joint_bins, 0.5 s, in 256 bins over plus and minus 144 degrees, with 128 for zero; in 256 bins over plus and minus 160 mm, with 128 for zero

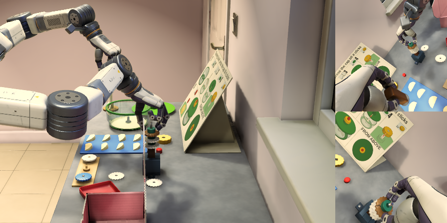R joints 82 7 -82 85 49 -78 63, 599 99 161, 0 0 -100, 97 26 0, 31, tips 15 24 124, 24 70 125, 6 71 125, -10 40 66, -21 39 59. L joints 135 86 -119 125 92 -65 15, 449 325 266, 0 0 -100, -91 42 0, 18, tips 15 -30 124, 23 -63 125, 7 -63 125, -10 -43 56, -22 -42 51. Torso joints 692. Base. Camera 622 -1368 736, 2 94 -34, 100 -2 0

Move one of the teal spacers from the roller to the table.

128 128 128 128 128 128 128 55 128 132 128 128 125 128 128 125 128 128 128 128 127 128 128 128 128 128 128 128 128 128 8 128 128 128 128 128 128 128 128 128 128 128 128 128 128 128 128 128 128 128
